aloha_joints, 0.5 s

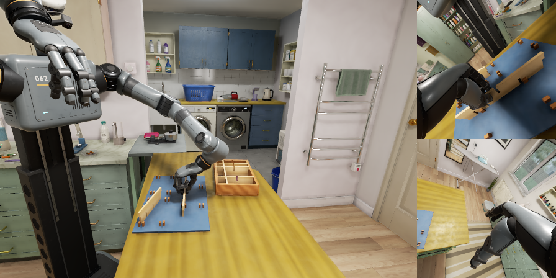R joints 60 73 -22 111 -107 96 -137, 516 -188 1318, 0 0 -100, 100 0 0, 96, tips 17 -13 122, 29 106 123, 6 107 125, -18 107 121. L joints 54 38 -60 64 106 -98 -118, 520 181 916, -9 -5 -99, 86 50 -10, 0, tips 16 -38 123, 24 -54 124, 6 -54 124, -13 -40 63. Torso joints 789. Base. Camera 960 -423 1363, -46 84 -30, 87 49 2
[0.939, 0.660, -1.040, 1.109, 1.844, -1.718, -2.062, 0.00, 0.016, -0.038, 0.123, 0.024, -0.054, 0.124, 0.006, -0.054, 0.124, -0.013, -0.040, 0.063, 1.052, 1.279, -0.390, 1.936, -1.861, 1.684, -2.388, 1.00, 0.017, -0.013, 0.122, 0.029, 0.106, 0.123, 0.006, 0.107, 0.125, -0.018, 0.107, 0.121, 0.789, 0.000, 0.000, 0.000]

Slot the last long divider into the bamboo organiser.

[0.944, 0.695, -1.021, 1.168, 1.860, -1.735, -2.024, 0.00, 0.021, -0.067, 0.109, 0.023, -0.039, 0.117, 0.006, -0.041, 0.117, -0.013, -0.041, 0.057, 1.052, 1.280, -0.389, 1.938, -1.860, 1.684, -2.387, 1.00, 0.017, -0.013, 0.122, 0.029, 0.106, 0.124, 0.006, 0.107, 0.125, -0.018, 0.107, 0.121, 0.789, 0.000, 0.000, 0.000]
